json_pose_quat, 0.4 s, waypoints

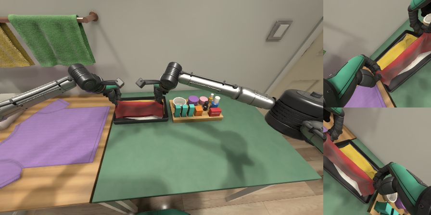R 592 -38 894, 0 0 -100, 98 18 0, 0, tips 16 43 122, 23 57 125, 5 54 123, -10 43 56, -22 42 51. L 587 168 898, -1 1 -100, -99 17 1, 0, tips 16 -44 122, 24 -57 125, 6 -54 124, -10 -43 56, -22 -42 51. Base. Head -5 36. Camera 150 -8 1280, 71 -7 -70, -9 -100 1
{"right": {"position": [0.592, -0.038, 0.894], "rotation": [0.000, -0.639, -0.769, -0.001], "gripper": 0.000, "thumb": [0.016, 0.043, 0.122], "index": [0.023, 0.057, 0.125], "middle": [0.005, 0.054, 0.123], "ring": [-0.010, 0.043, 0.056], "little": [-0.022, 0.042, 0.051]}, "left": {"position": [0.587, 0.168, 0.898], "rotation": [0.002, 0.644, -0.765, -0.005], "gripper": 0.000, "thumb": [0.016, -0.044, 0.122], "index": [0.024, -0.057, 0.125], "middle": [0.006, -0.054, 0.124], "ring": [-0.010, -0.043, 0.056], "little": [-0.022, -0.042, 0.051]}, "base": [0.000, 0.000, 0.000], "head": [-0.087, 0.630]}

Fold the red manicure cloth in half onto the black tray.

{"right": {"position": [0.598, -0.039, 0.882], "rotation": [0.000, -0.639, -0.770, -0.004], "thumb": [0.019, 0.065, 0.111], "index": [0.021, 0.045, 0.120], "middle": [0.005, 0.046, 0.119], "ring": [-0.010, 0.044, 0.056], "little": [-0.021, 0.041, 0.052]}, "left": {"position": [0.587, 0.168, 0.888], "rotation": [-0.005, 0.644, -0.765, -0.005], "thumb": [0.019, -0.065, 0.111], "index": [0.021, -0.043, 0.120], "middle": [0.005, -0.044, 0.119], "little": [-0.021, -0.042, 0.051]}, "head": [-0.085, 0.614]}
